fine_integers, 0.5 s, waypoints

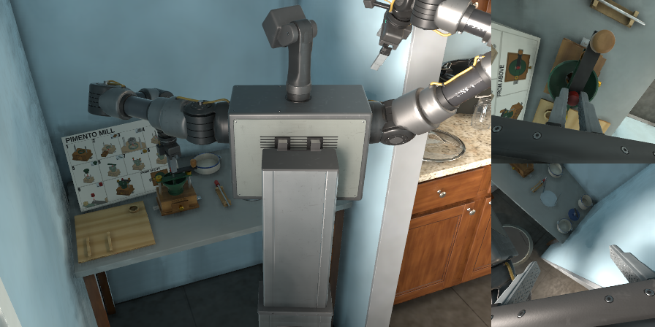R 218 -225 714, 52 20 -83, 85 -22 48, 110. L 424 453 173, 1 -2 -100, -84 -55 0, 17. Base. Camera -1101 55 1201, 83 6 -55, 6 -100 -3
21793,-22546,71425,21728,18278,8147,11000,42408,45331,17287,27537,-14911,283,1708,0,0,0

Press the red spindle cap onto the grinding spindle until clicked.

21708,-22553,71427,21723,18275,8153,11000,42366,45317,17783,27534,-14942,276,3408,-9,3,-3
